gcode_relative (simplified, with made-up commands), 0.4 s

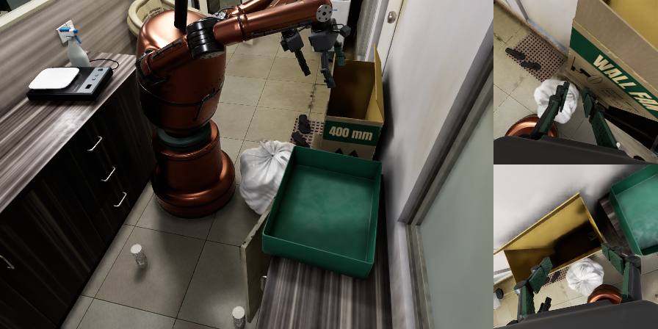R 785 15 1040, 33 21 -92, 8 -98 -19, 113. L 580 234 898, 34 25 -91, 65 -76 4, 32. Camera 1083 -1057 1655, -39 60 -70, 86 52 -3

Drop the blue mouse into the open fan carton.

M2
